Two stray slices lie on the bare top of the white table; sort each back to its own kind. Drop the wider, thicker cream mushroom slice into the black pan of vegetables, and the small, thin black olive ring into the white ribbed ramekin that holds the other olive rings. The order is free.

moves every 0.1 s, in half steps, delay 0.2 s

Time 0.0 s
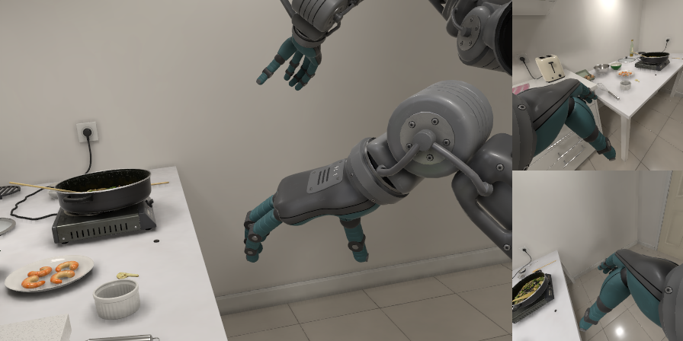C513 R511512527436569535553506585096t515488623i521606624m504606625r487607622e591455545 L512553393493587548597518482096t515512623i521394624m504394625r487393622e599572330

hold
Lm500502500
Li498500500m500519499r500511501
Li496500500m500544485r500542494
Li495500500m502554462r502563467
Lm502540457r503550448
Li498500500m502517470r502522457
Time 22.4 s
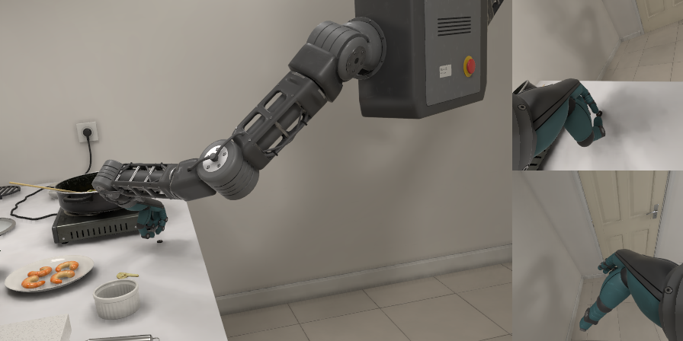C513 R626512714496569572600506499096t515488623i521606624m504606625r487607622e683456655 L423615582500600506453505412005t517468607i518439608m507457573r490460565e481554513

hold
hold
L503506506
L508514511
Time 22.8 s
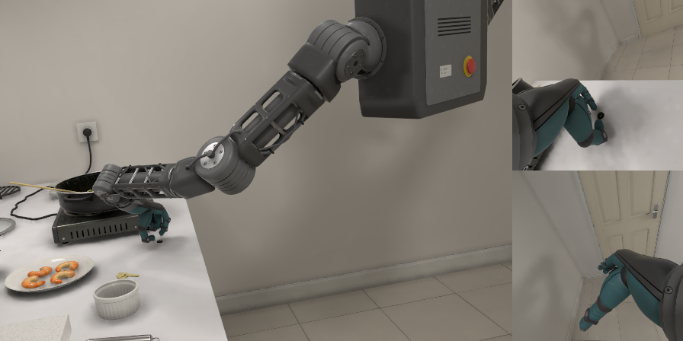C513 R626512714496569572600506499096t515488623i521606624m504606625r487607622e683456655 L423618586503600505451505413012t517472606i517433608m507457574r490460566e480554519

L508520509
L505516503
L500508502
hold
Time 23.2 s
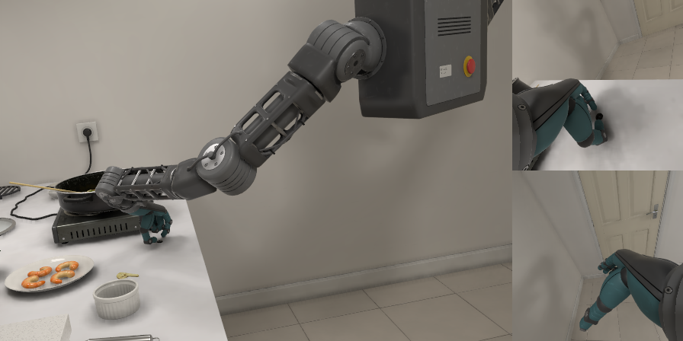C513 R626512714496569572600506499096t515488623i521606624m504606625r487607622e683456655 L424620587503600505452505413012t518472606i517433608m507457574r490460566e480554519

hold
L500500500
hold
Lt500495500i500505500
L500500500500498500500
Li501505500
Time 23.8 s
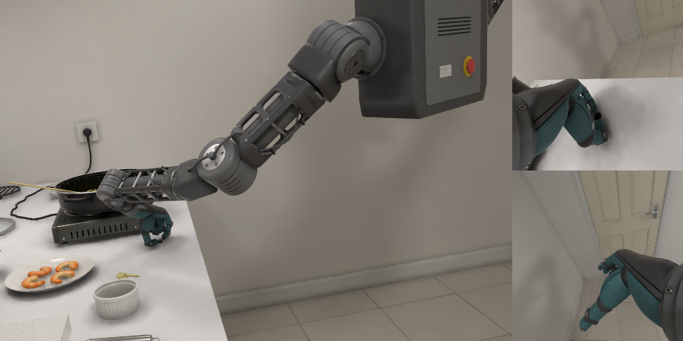C513 R625512714496569572600506499096t515488623i521606624m504606625r487607622e683456655 L424621587503600505452505413012t518472606i517433608m507457574r490460566e480555520

Li501505500
Lt500499500i501505500
Lt500499500i500505500
Li500501500
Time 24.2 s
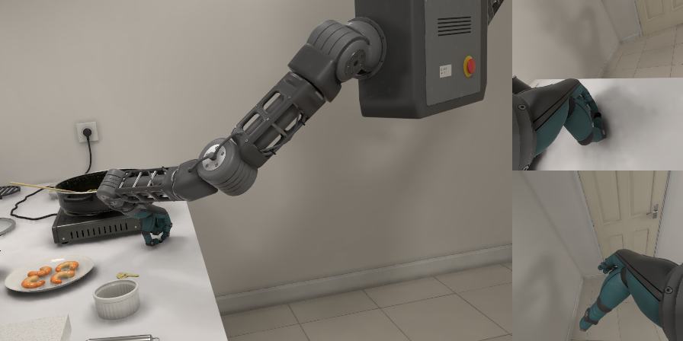C513 R626512714496569572600506499096t515488623i521606624m504606625r487607622e683456655 L424621587502600505452505412004t518467606i518440608m507457574r490460566e480555520

Lt500499499i500501499m500500499r500500499
Lm500500497r500500497
L500502500t500498499i500503499
Lm500500497r500500497
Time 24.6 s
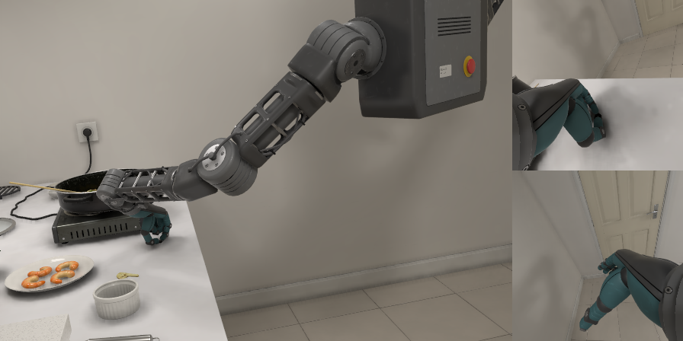C513 R625512714496569572600506499096t515488623i521606624m504606625r487607622e683456655 L424621587502600505452505412003t517467606i518442608m507457574r490460566e480555520

Lm500500497r500499498
Lr500499498
hold
hold
hold
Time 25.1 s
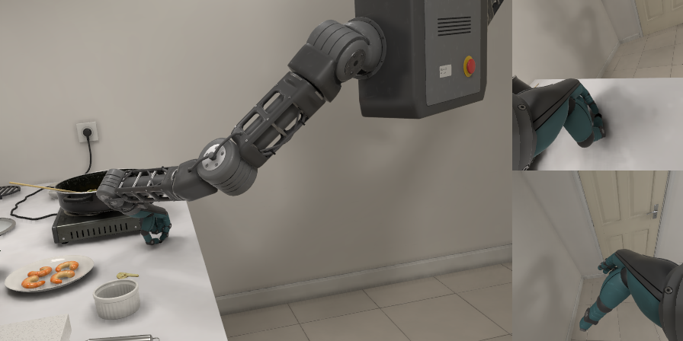C513 R625512714496569572600506499096t515488623i521606624m504606625r487607622e683456655 L424621587502600505452505412002t517466606i518442608m507457569r490459561e480555520

L500500500
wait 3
L500498500
hold
Lt500498499
Li500503499
L500498500
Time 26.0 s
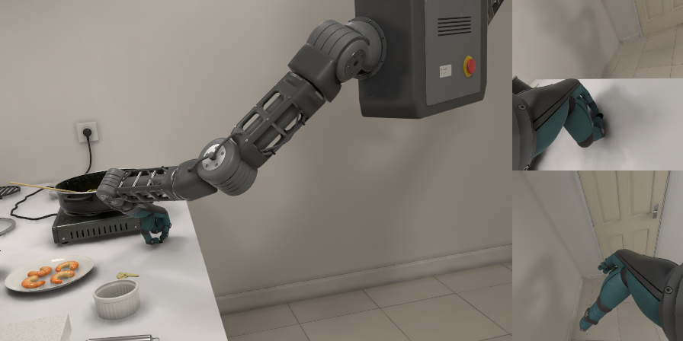C513 R625512714496569572600506499096t515488623i521606624m504606625r487607622e683456655 L424621587502600505452505412002t517466606i518443608m507457569r490459561e480555520

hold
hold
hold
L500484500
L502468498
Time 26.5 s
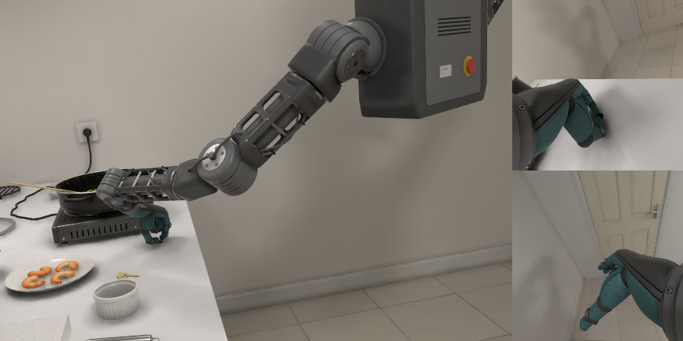C513 R625512714496569572600506499096t515488623i521606624m504606625r487607622e683456655 L424620587502600505452505412001t517466606i518443608m507457569r490459561e480555520

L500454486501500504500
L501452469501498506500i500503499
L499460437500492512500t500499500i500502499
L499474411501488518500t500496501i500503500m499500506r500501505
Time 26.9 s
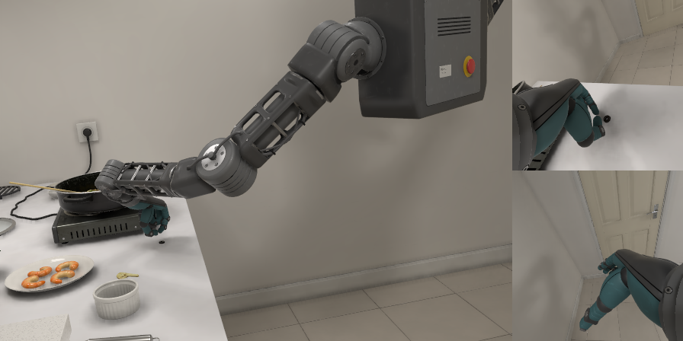C513 R625512714496569572600506499096t515488623i521606624m504606625r487607622e683456655 L424614586501600505452505412000t517465605i519445607m507457569r490459561e480554516

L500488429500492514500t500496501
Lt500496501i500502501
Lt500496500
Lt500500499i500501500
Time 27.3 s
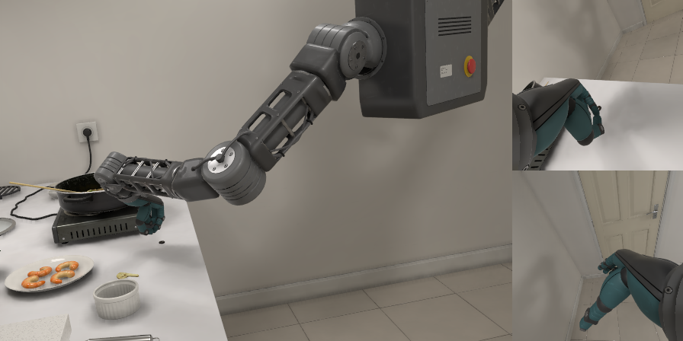C513 R626513714496569572600506499096t515488623i521606624m504606625r487607622e683456655 L423609572491599505457501410000t517461607i519448608m506457574r490460566e485553499

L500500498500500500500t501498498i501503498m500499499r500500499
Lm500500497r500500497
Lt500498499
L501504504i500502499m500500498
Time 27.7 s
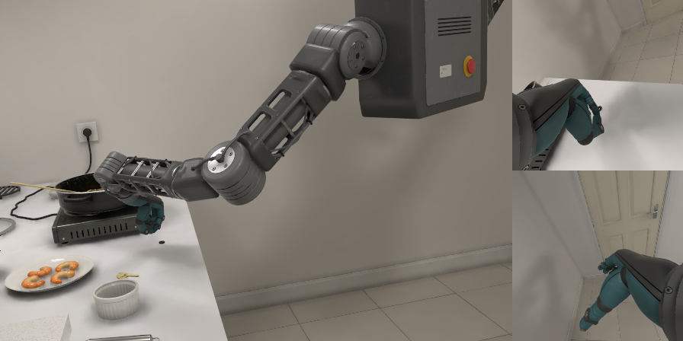C513 R626512714496569572600506499096t515488623i521606624m504606625r487607622e683456655 L423609572491599505457501410000t518460606i519448608m506457573r490460566e485553499

L502512514501500496500t500503501i500497500m501500500
L503522528502498489500t500509500i498489500m500500502r500500502
L505532542504498485500t500511500i498486500r500500503
L504536546504498485500t500509500i498489500m500500502
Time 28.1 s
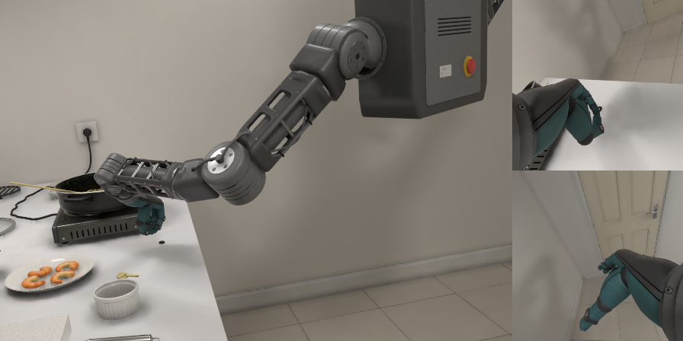C513 R626512714496569572600506499096t515488623i521606624m504606625r487607622e683456655 L423610574493600506458502409000t518462606i519447608m507457571r490460563e485554500

L504532538504498487500
L503522528503498491500
L502512514
hold
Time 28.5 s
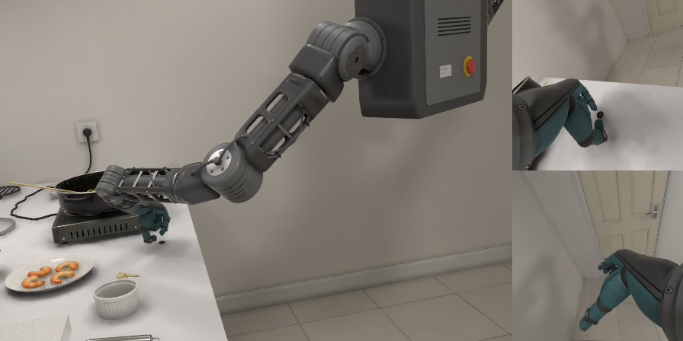C513 R626512714496569572600506499096t515488623i521606624m504606625r487607622e683456655 L425617582503600508460509409012t518472606i517434608m507457574r490460566e483556510

L500500498500500500500
hold
L500500500
L501504504
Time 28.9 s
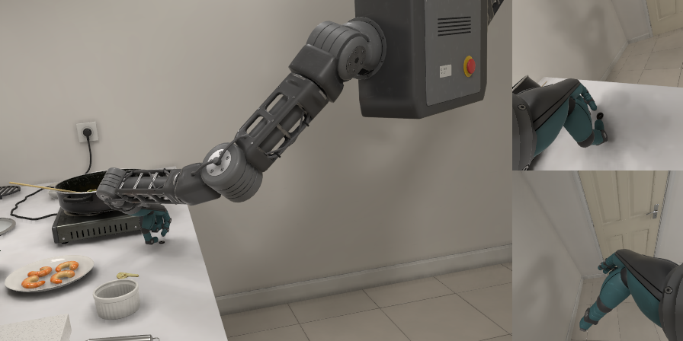C513 R626512714496569572600506499096t515488623i521606624m504606625r487607622e683456655 L425618583504600508460509409012t518472606i517434608m507457574r490460566e483556512

L504510510
L506514511
L506514509
L503512504
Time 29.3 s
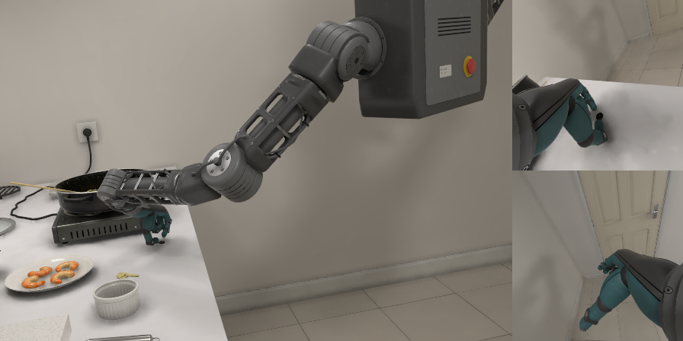C513 R625512714496569572600506499096t515488623i521606624m504606625r487607622e683456655 L425619584504600508460509409012t518472606i517434608m507457574r490460566e483556513

L500508500
L500506498
hold
L500502500
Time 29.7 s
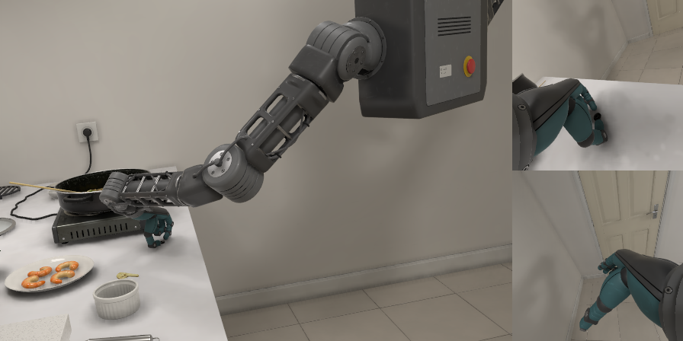C513 R625512714496569572600506499096t515488623i521606624m504606625r487607622e683456655 L426621585504600508460509409012t518472606i517434608m507457574r490460566e483557514

hold
Lt499501501
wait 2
L502500500t500496500i501505500
hold
Lt500496500i500505500
Li500505500
Lt500498500i500505500
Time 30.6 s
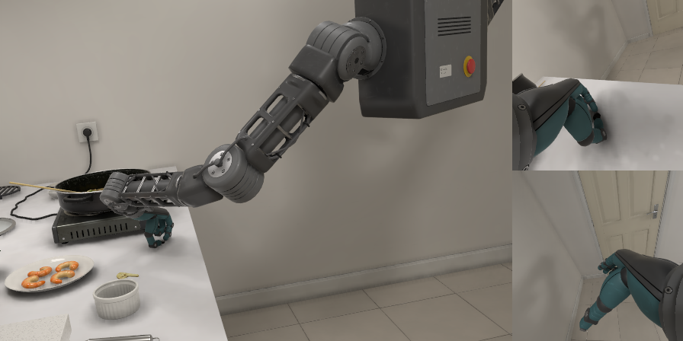C513 R626512714496569572600506499096t515488623i521606624m504606625r487607622e683456655 L426621585503600508460509409006t518469606i518438608m507457574r490460566e484557514

Lt500498500i501505500
Lt500501500i500501500
Lt500499499i500502499m500500499r500500498
Lm500500497r500500497
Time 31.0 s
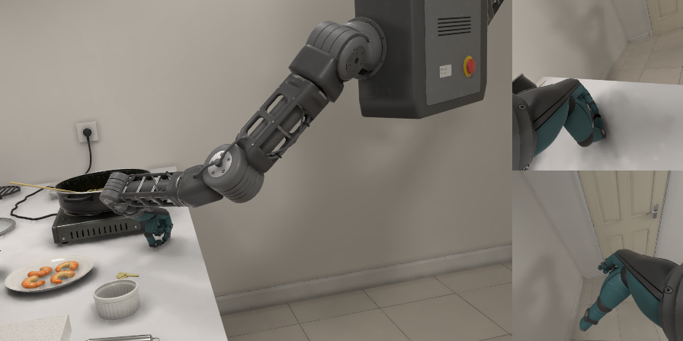C513 R625512714496569572600506499096t515488623i521606624m504606625r487607622e683456655 L426621585504600508460509409003t517468607i518442608m507457574r490460566e484557514

Lt500498499i500503499r500500497
Lm500500497r500500497
Lr500499498
Lm500500498
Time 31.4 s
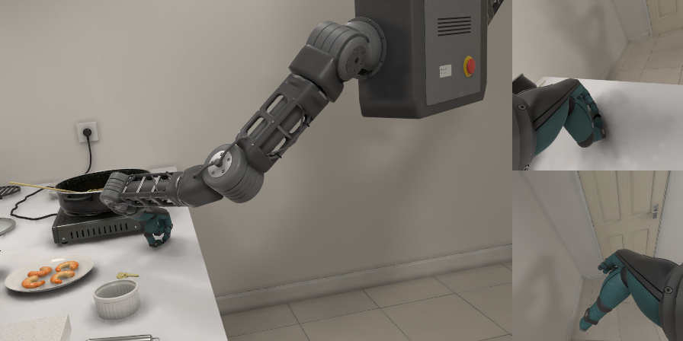C513 R625512714496569572600506499096t515488623i521606624m504606625r487607622e683456655 L426621585504600508460509409003t517467606i518442608m507457571r490460563e484557514

hold
L500498500
L500492500
L500486500
L500482500
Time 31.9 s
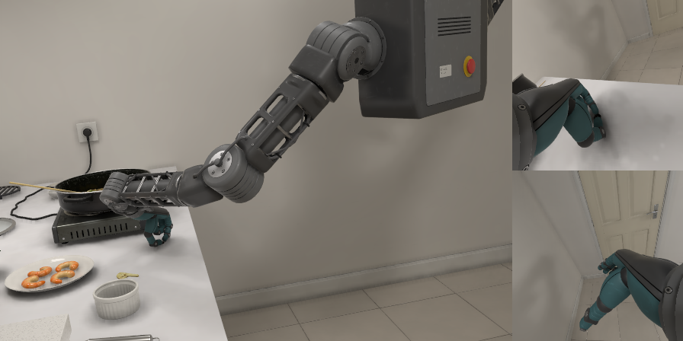C513 R626512714496569572600506499096t515488623i521606624m504606625r487607622e683456655 L426621585504600508460509409002t517467606i518443608m507457569r490459561e484557514

L500486500
hold
hold
L498494478501498504500
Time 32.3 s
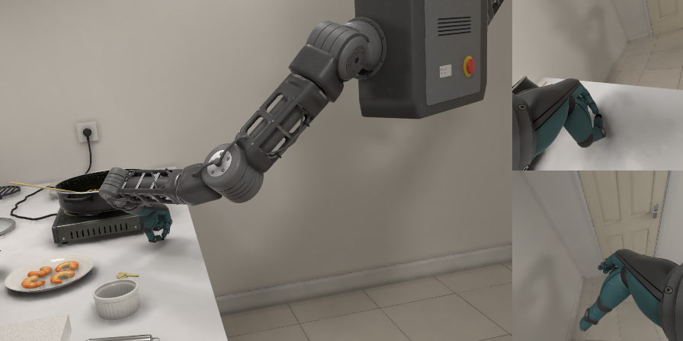C513 R625512714496569572600506499096t515488623i521606624m504606625r487607622e683456655 L426618585503600508460509409002t517467606i518443608m507457569r490459561e483557513

L497488450499496508500
L496482417498494514500
L496480403499492518500
L494476395502492522500
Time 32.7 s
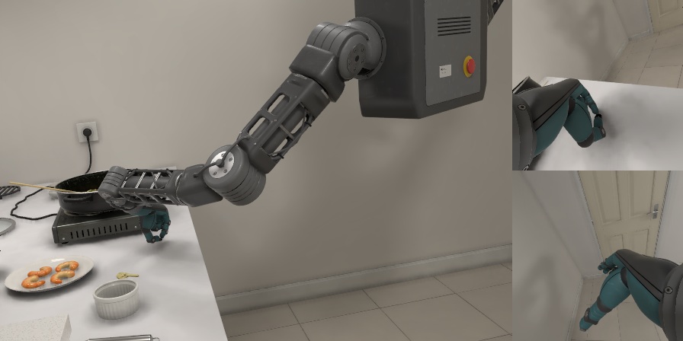C513 R625512714496569572600506499096t515488623i521606624m504606625r487607622e683456655 L425616579500600508461507408002t517467606i518443608m507457569r490459561e485557508

L494476393502490522500
L494474393502490524500
L494476395500490524500
L494476395502490526500
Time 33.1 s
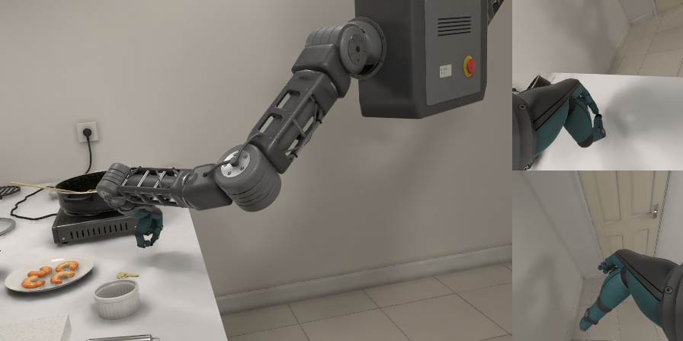C513 R625512714496569572600507499096t515488623i521606624m504606625r487607622e683456655 L423610554481598508467502405002t517467606i518443608m507457569r490459561e495553483

L492476394502490526500
L494478393502490526500t500498499i501503498
L493480398502490526500
L494488404504490522500
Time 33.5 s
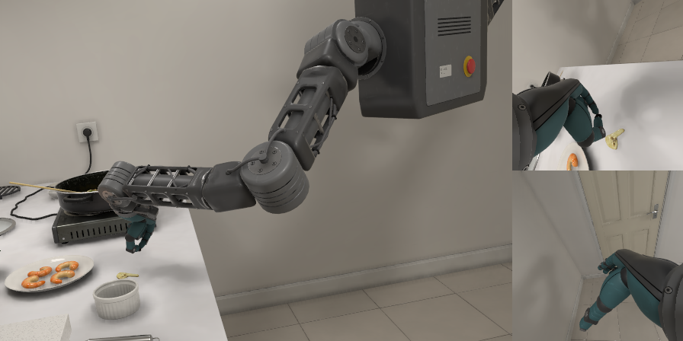C513 R626512714496569572600506499096t515488623i521606624m504606625r487607622e683456655 L421605535465594507473498404002t517467606i518443608m507457569r490459561e504551473

L492496408503492518500
L492506416502494514500
L491512424502496510500
L494516428501498508500
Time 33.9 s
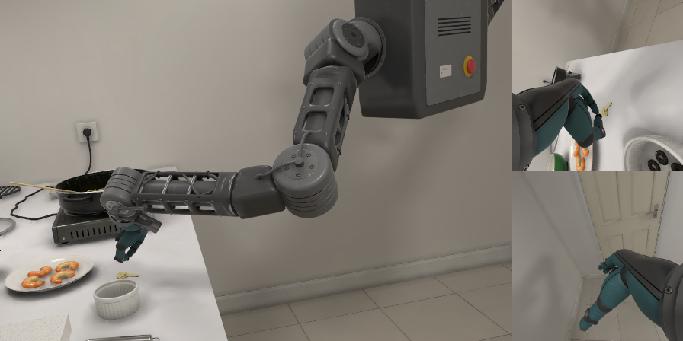C513 R626512714496569572600506499096t515488623i521606624m504606625r487607622e683456655 L419603515452587507480496402002t518467606i519443608m507457569r490459561e517552467

L494516430501498508500
L495514436501496508500
L495512448
L497508470
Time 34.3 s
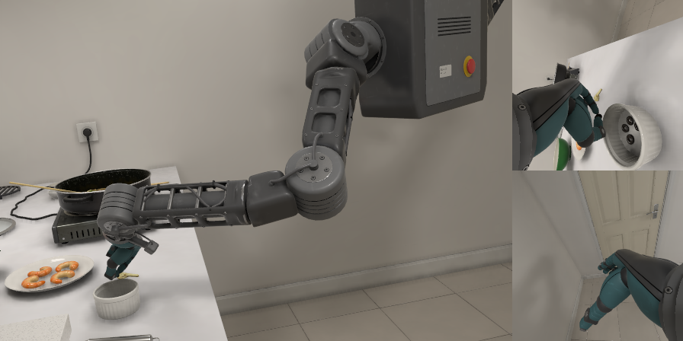C513 R625512714496569572600506499096t515488623i521606624m504606625r487607622e683456655 L418606501447584507482496402002t518467606i519443608m507457569r490459561e522553466

L496502489498500502500
hold
hold
hold
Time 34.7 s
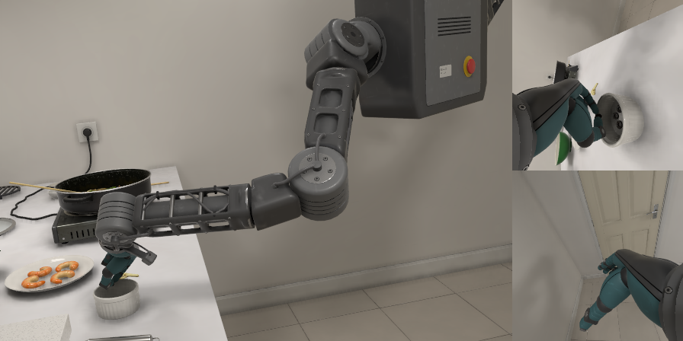C513 R625512714496569572600506499096t515488623i521606624m504606625r487607622e683456655 L417607495445583506483496402002t518467606i519443608m507457569r490459561e523554466

Lt500499499i500502499
Lt501500500i500501500
Lt500503500i500498500
Lt500505501i500495500
Lt499505501i499492500m500500501r500500501
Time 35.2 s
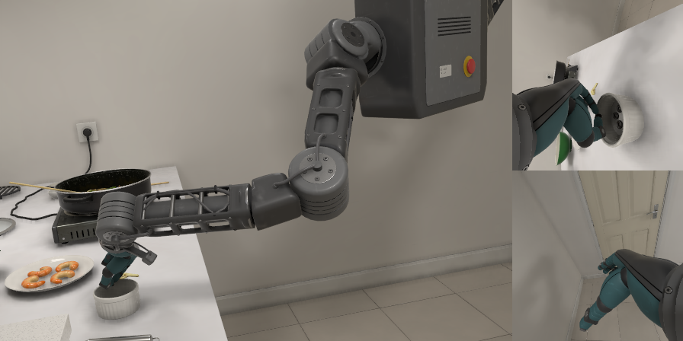C513 R626512714496569572600506499096t515488623i521606624m504606625r487607622e683456655 L417607495445583506483495402002t518467607i519443608m507457569r490459561e523554466

Lt500502500m500500503r500501503
Lt500500499m500500504r500501503
Lm500500504r500501503
L498494511501500496500
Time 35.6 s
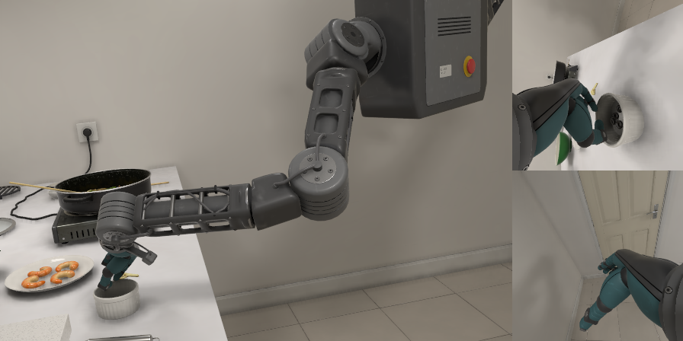C513 R626512714496569572600506499096t515488623i521606624m504606625r487607622e683456655 L417607495445583506483495402011t517472607i518436608m507457570r490459563e523554466

L493482530500502490500
L487476553497504482500
L480478570495506472500
L479488577496508466500e413464511
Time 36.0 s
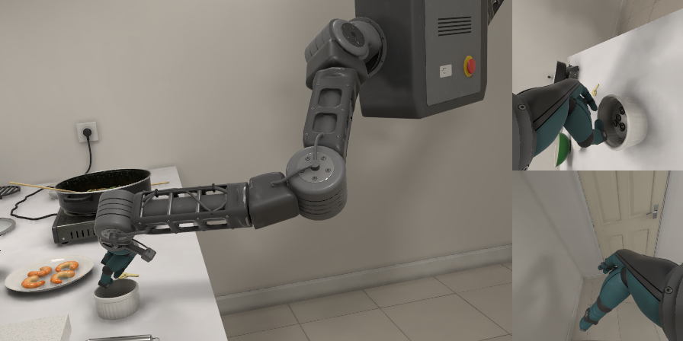C513 R626512714496569572600506499096t515488623i521606624m504606625r487607622e683456655 L417606498447585506482496402011t518471606i518435608m507457574r490460565e521553466

L478496575496508464500
L482504570496508464500
L481510568498508466500
L481518564499508468500
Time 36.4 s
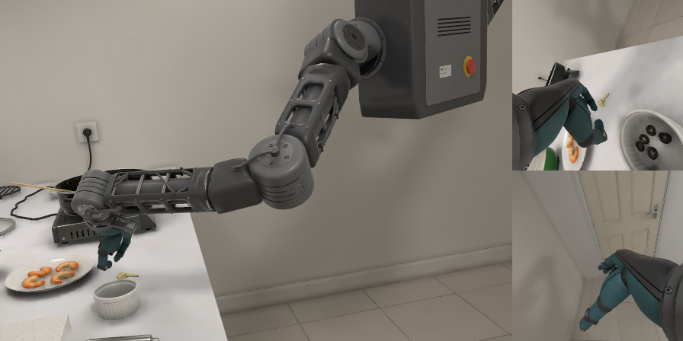C513 R625512714496569572600506499096t515488623i521606624m504606625r487607622e683456655 L413603513466594506477498403011t518471606i518435608m507457574r490460566e505547468

L480526560499508470500
L483532554499506472500e430496579
L486538547500504478500
L488536535499504484500
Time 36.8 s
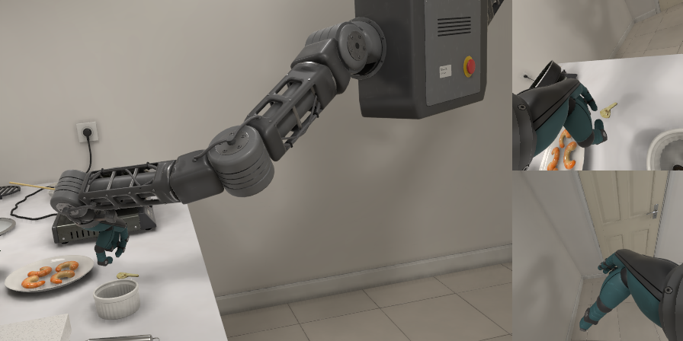C513 R625512714496569572600506499096t515488623i521606624m504606625r487607622e683456655 L410607526489599506472503404011t518471606i518435608m507457574r490460566e488543480

L495524521
L497508509
hold
hold
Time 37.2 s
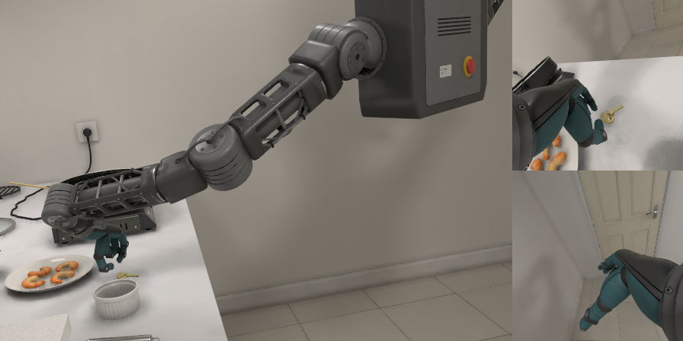C513 R625512714496569572600506499096t515488623i521606624m504606625r487607622e683456655 L409614534502600506469507405011t518471606i518435608m507457574r490460566e480544494

L502502502
L520510501
L538518500
L546526498
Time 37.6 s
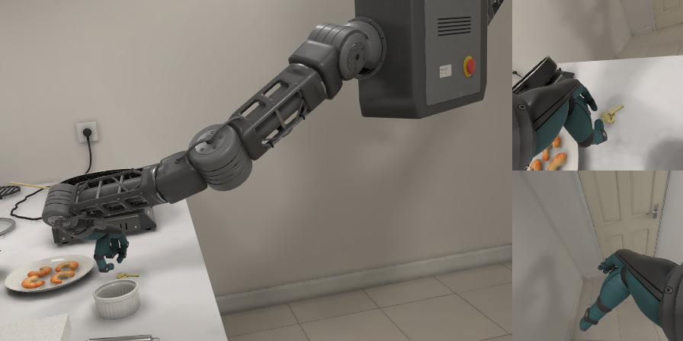C513 R625512714496569572600506499096t515488623i521606624m504606625r487607622e683456655 L409614534502600506469506405011t518471606i518435608m507457574r490460566e480544494

L538528500
L522526500
L510522500
hold
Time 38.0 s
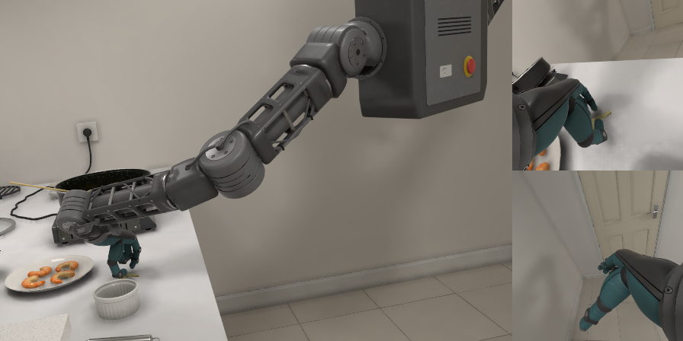C513 R626512714496569572600506499096t515488623i521606624m504606625r487607622e683456655 L416619534501600506469506405011t518471606i518435608m507457574r490460566e486547488

L500504502
hold
hold
Lt499496501i500506500
hold
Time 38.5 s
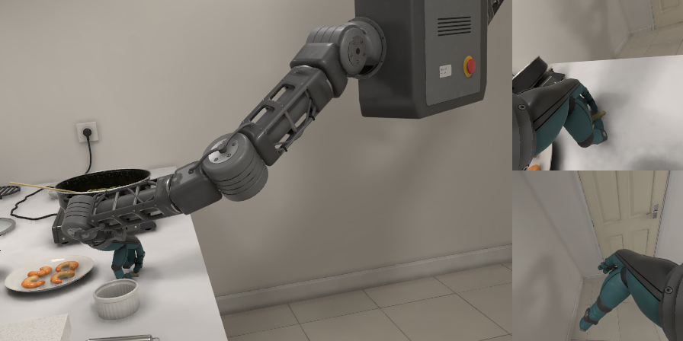C513 R625512714496569572600506499096t515488623i521606624m504606625r487607622e683456655 L418621534501600506470506405010t518471606i518435608m507457574r490460566e487548487

Lt500496501i501506500
L502502500i501506499
Li501506499
L502500502t500498500i500505500
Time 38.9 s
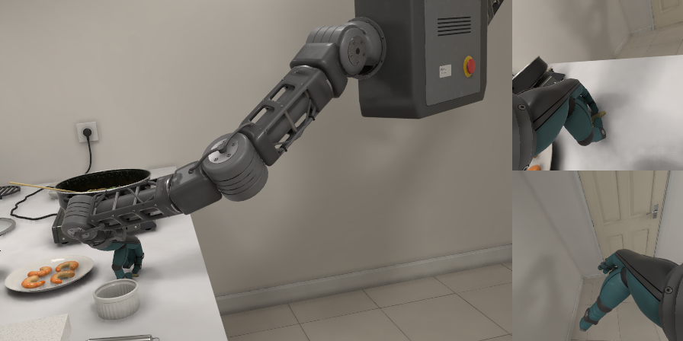C513 R625513714496569572600506499096t515488623i521606624m504606625r487607622e683456655 L417621534501600506470506405003t517467606i518441608m507457574r490460566e487548487

Lt501501500i499500500
Lt500500499i500501499m500500499r500500499
L500502500m500500498r500499498
Lt500498499i500503499m500500497r500500497
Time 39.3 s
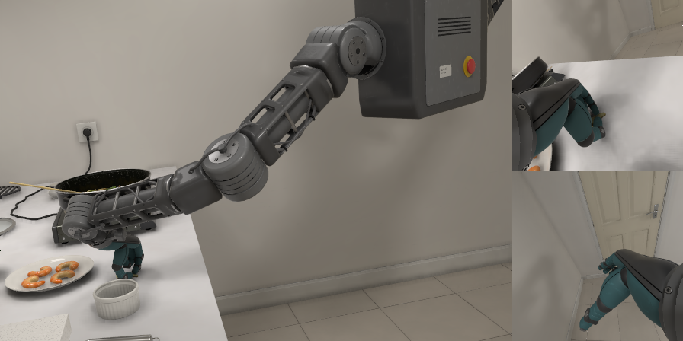C513 R626512714496569572600506499096t515488623i521606624m504606625r487607622e683456655 L418621534502600506469506405001t517466606i519445608m507457574r490460566e487548487

Lr500499498
Lm500500498r500500498
hold
L500500500r500500499
hold
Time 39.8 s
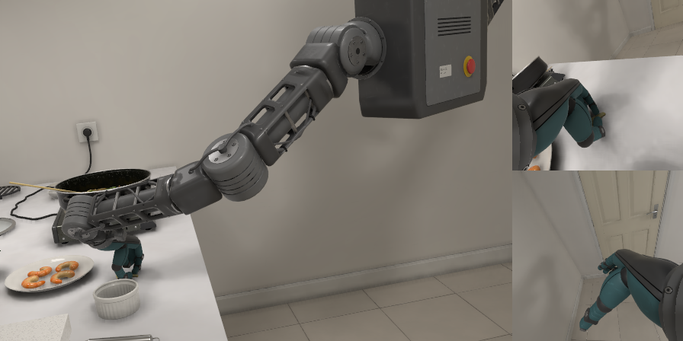C513 R625512714496569572600506499096t515488623i521606624m504606625r487607622e683456655 L418621534502600506469506405000t517466606i519445608m507457570r490459562e487548487

hold
hold
L500498500
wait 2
L500498500
L500494500
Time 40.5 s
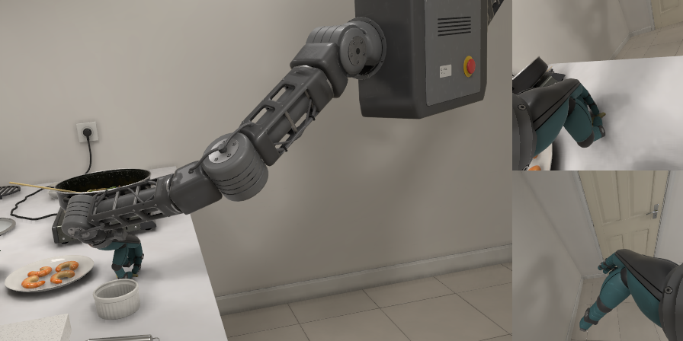C513 R626512714496569572600506499096t515488623i521606624m504606625r487607622e683456655 L418621534502600506469506405000t517466606i519445608m507457570r490459561e487548487

L500476500
L500456502
L496438511500500502500
L492432526503500506500
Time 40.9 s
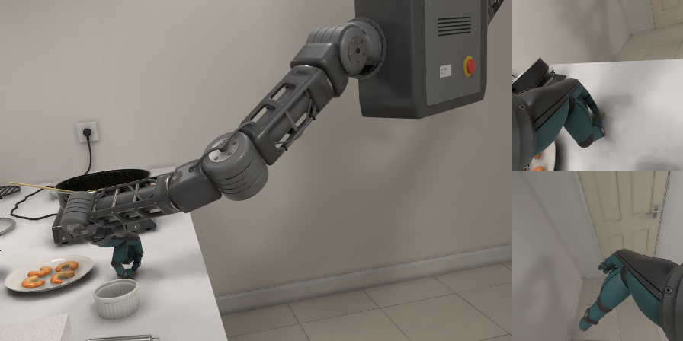C513 R626512714496569572600506499096t515488623i521606624m504606625r487607622e683456655 L418618534501600506470506405000t517466606i519445608m507457570r490459561e487547486

L482430550506500511500
L473432569509498515500
L467432581509498519500
L466434587510498521500
